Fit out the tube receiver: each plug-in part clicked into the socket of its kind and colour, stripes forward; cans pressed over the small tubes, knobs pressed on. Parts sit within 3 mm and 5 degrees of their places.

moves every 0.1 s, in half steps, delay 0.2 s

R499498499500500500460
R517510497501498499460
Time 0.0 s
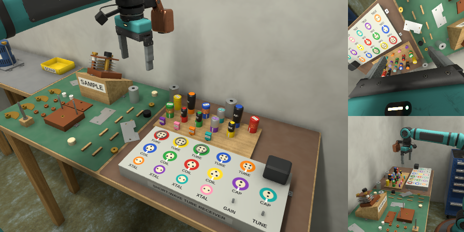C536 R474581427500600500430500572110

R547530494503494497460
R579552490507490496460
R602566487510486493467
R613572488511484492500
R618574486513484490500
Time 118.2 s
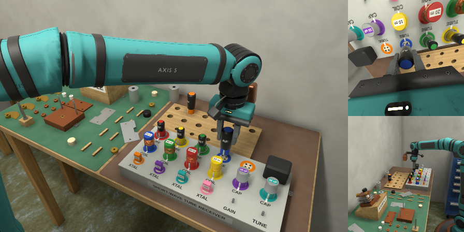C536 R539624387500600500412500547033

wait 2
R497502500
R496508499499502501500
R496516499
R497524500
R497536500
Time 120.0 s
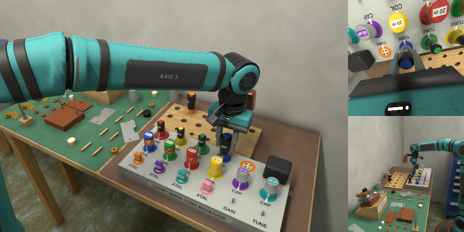C536 R539629387500600499413500548033

hold
R497498500500500500500
hold
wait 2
R499464499500504500500
R499430501500508500500
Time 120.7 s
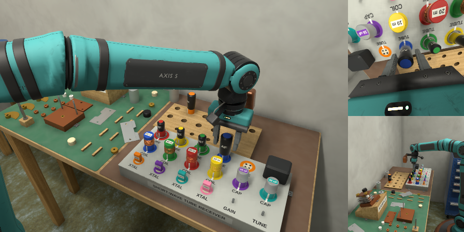C536 R539628387500600499412500548048

R493398513500518500500
R488394531500526500500
R478418563500532500500
R469450594500534500500
R463482617500534500500
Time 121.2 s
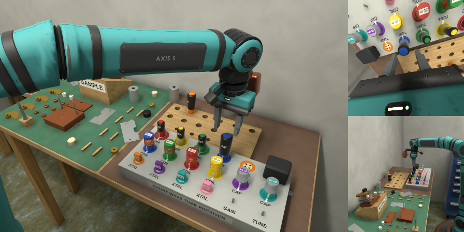C536 R538611391500600500419500559048

R460500625500534500500
R460512628501534499500
R460516628501534499500
R460518628501534499500
R458518627501534501500
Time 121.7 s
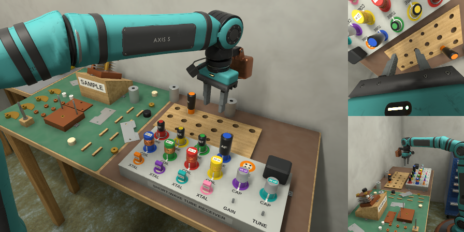C536 R530611416500600499436501577048

R458518627501534501500
R458520627503534500500
R460522625501534499500
R461526621501532499500
R467530601500528500500
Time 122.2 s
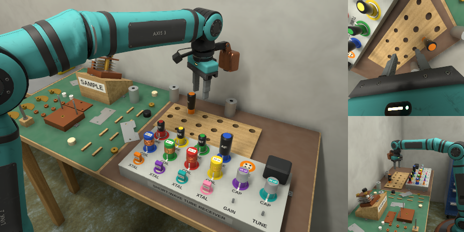C536 R522615442500600500457500590048

R475536577501520501500
R484530546501512501500
R493524521
hold
hold
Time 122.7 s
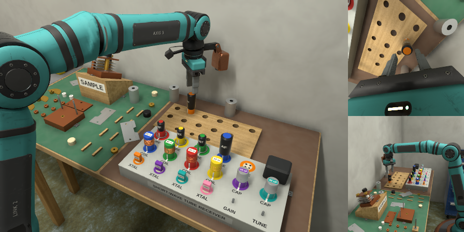C536 R518622457500600499469500595048

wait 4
R500498497
hold
hold
R500528497500502500500
R501558496
R501576496500504500500
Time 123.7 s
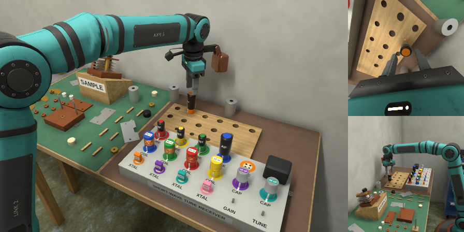C536 R518623457500600500470500595048

R500572497
R499546499
hold
hold
hold
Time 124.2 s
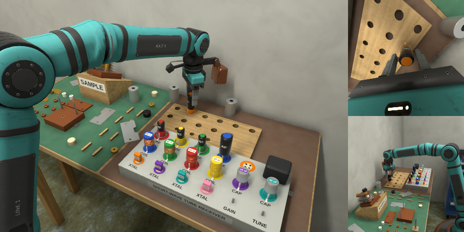C536 R518636457500600500471500596048

hold
R499498499501500499460
R499498499501500499460
R499498499500500500461
hold
hold
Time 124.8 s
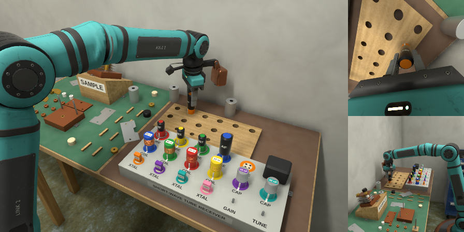C536 R518636457500600500471500596033

hold
R504470485501496499500
R515446466501492499500
R531434431501482499500
R547440396497474497500
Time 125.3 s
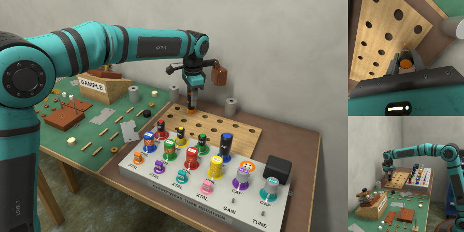C536 R518635457499600500470499595033

R556454379497468500500
R557462372497466500500
R559464371499466499500
R557464369499466499500
R559464371500466500500
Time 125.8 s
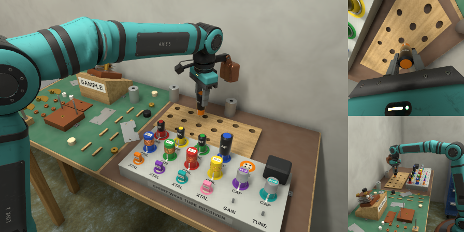C536 R528625436500600500453500588033

R559464371499466499500
R559466371499464499500
R559464371499464499500
R557464369500464500500
R557470369500466500500
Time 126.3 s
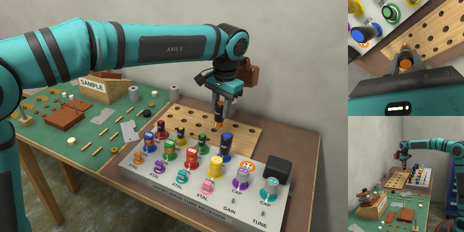C536 R541618409500600500432500574033

R559488371499466499500
R554508378499468499500
R543536406497472500500
R526554438497478500500
R512552469497486500500
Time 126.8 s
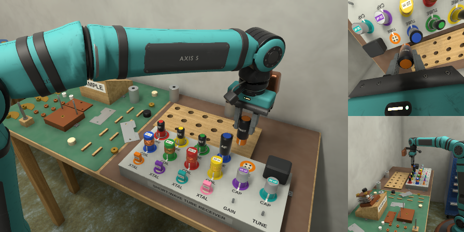C536 R553615383500600501416500555033

R503536489
hold
hold
hold
R497498500
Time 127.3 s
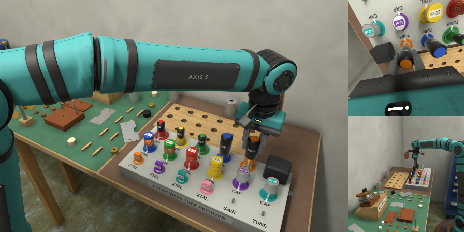C536 R555624378500600499412500548033

hold
hold
hold
hold
R496496501
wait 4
R499502501
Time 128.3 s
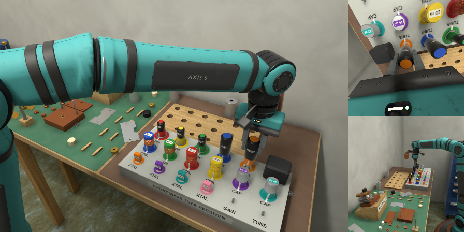C536 R555624378500600499412500548033

R497508503500498500500
R497516503
R496522501
R497536500
R497548500
R497546500
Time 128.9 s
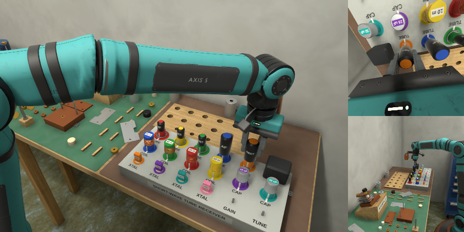C536 R555627378500600499412501548033

R497536500
R497514500
R497496500
R497492500
hold
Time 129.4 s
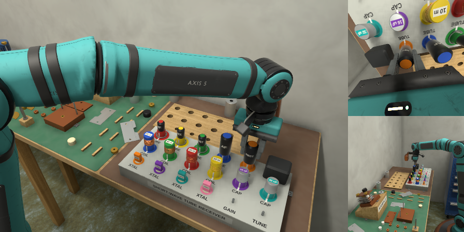C536 R555629378500600499412500548033

hold
hold
R497492500500500500524
hold
hold
hold
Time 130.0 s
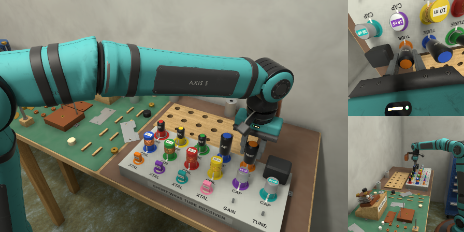C536 R555628378500600499412500548056

hold
hold
R497462500
R497428503501502499500
R497412525503510494500
R499424554504522490500
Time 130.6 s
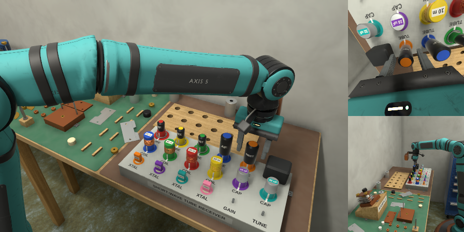C536 R555624378500600499412500548057

R500458592507536485500
R504488619510548479500
R504508633513556476500
R503516639515558475500
R505520640515558475500
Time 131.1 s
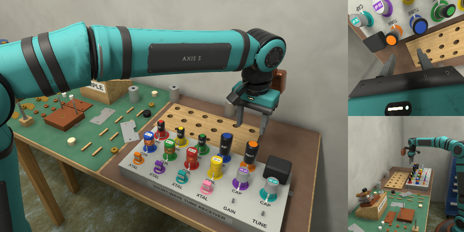C536 R556615396511599503427506568057

R503520641515560475500
R505520640513560473500
R505520640513560473500
R503520639513558473500
R503520639515558475500
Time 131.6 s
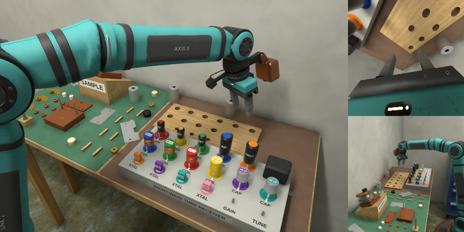C536 R558620424530595503464509593057

R503524636515558475500
R504526630515558475500
R501532610512550478500
R501536585509538483500
R499532551506524489500
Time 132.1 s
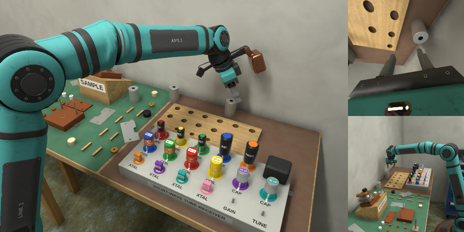C536 R559626451546589495505503600057

R500524523
hold
hold
hold
hold
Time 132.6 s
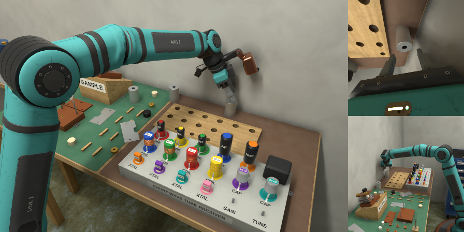C536 R559631458550586492515500599057

hold
hold
R500498497
hold
hold
R500498497
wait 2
R500524497
R501550499
R501568499
